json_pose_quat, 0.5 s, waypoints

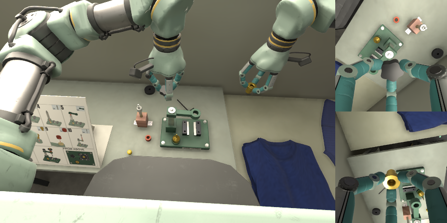R 486 -268 254, 0 0 -100, -77 64 0, 24, tips 0 -20 146, 18 10 146, -16 10 146. L 418 22 289, -1 1 -100, 32 95 1, 31, tips 0 24 146, 21 -11 146, -20 -11 146. Base. Head 3 56. Camera 98 2 650, 55 3 -83, 5 -100 0
{"right": {"position": [0.486, -0.268, 0.254], "rotation": [0.002, -0.423, 0.906, 0.000], "gripper": 0.024, "thumb": [0.000, -0.020, 0.146], "index": [0.018, 0.010, 0.146], "middle": [-0.016, 0.010, 0.146]}, "left": {"position": [0.418, 0.022, 0.289], "rotation": [0.005, -0.164, -0.986, -0.005], "gripper": 0.031, "thumb": [0.000, 0.024, 0.146], "index": [0.021, -0.011, 0.146], "middle": [-0.020, -0.011, 0.146]}, "base": [0.000, 0.000, 0.000], "head": [0.051, 0.978]}

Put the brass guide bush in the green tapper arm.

{"right": {"gripper": 0.010, "thumb": [0.000, -0.008, 0.140], "index": [0.004, 0.002, 0.139], "middle": [-0.002, 0.002, 0.138]}, "left": {"position": [0.428, 0.005, 0.243], "rotation": [0.010, 0.055, -0.998, -0.010], "gripper": 0.016, "thumb": [0.000, 0.012, 0.141], "index": [0.013, -0.004, 0.142], "middle": [-0.011, -0.003, 0.142]}}
